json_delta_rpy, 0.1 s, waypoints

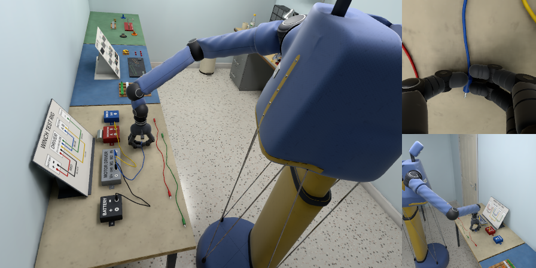R 717 -218 5, 2 -6 -100, 95 32 0, 0, tips 0 -13 158, 15 9 159, -15 11 159. Base. Camera 407 807 1017, -1 -77 -64, -99 -9 13

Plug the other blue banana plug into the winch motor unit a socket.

{"arm": {"position": {"x": 0.0, "y": -0.4, "z": 14.0}, "rotation": {"roll": -0.1, "pitch": 0.0, "yaw": -0.5}, "thumb": {"thumb_x": 0.0, "thumb_y": 10.5, "thumb_z": -6.0}, "index": {"index_x": 0.0, "index_y": -8.5, "index_z": -4.0}, "middle": {"middle_x": 0.0, "middle_y": -10.0, "middle_z": -5.0}}}
